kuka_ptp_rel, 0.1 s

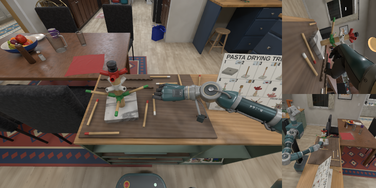R joints 64 73 -78 121 -48 27 80, 466 -90 107, 54 42 -73, -22 91 35, 8, tips 18 30 106, 18 64 108, 6 43 74, -10 40 66, -21 39 59. Torso joints 617. Base. Head 0 50. Camera 129 -5 534, 64 0 -77, 0 -100 0

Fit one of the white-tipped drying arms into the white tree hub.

PTP_REL {A1 4.24, A2 -2.60, A3 -4.03, A4 -0.08, A5 -10.47, A6 2.27, A7 13.48}
GRIP(8.1)
